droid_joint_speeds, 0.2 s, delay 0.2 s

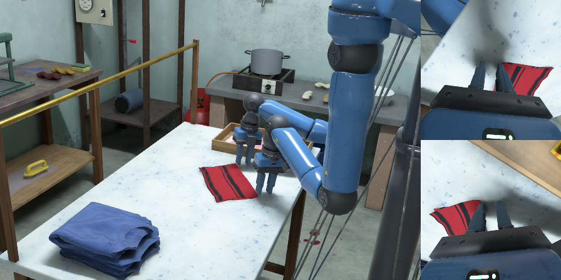R joints -9 -1 111 4 -105 -117, 434 -144 23, 7 8 -99, -79 -60 -10, 26. L joints -44 -11 121 -5 -107 -10, 302 30 24, 9 3 -100, 79 61 9, 26. Torso joints 670. Base. Camera -20 1340 759, 34 -86 -39, -92 -39 5

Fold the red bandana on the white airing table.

[0.01, -0.04, 0.19, 0.06, -0.12, 0.39, 0.57, 0.10, -0.01, 0.16, 0.00, -0.04, -0.45, 0.52, 0.000, 0.000, 0.000, 0.00]
